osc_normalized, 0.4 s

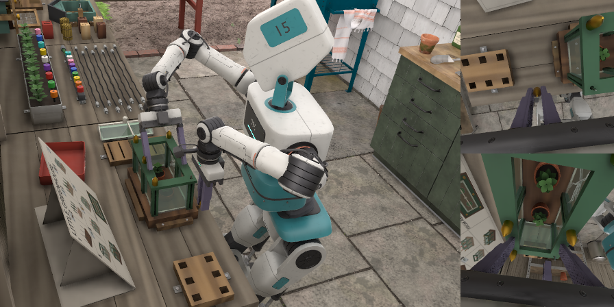R 423 28 173, -10 62 -78, -99 -16 0, 100. L 338 196 147, 0 0 -100, 16 -99 0, 17. Base. Camera 614 1207 1079, -26 -77 -58, -96 24 11

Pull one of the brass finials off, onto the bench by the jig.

[0.000, 0.000, 0.000, 0.000, 0.000, 0.000, -0.56, -0.005, 0.025, -0.559, 0.000, 0.000, 0.000, 1.00, 0.000, 0.000, 0.000]
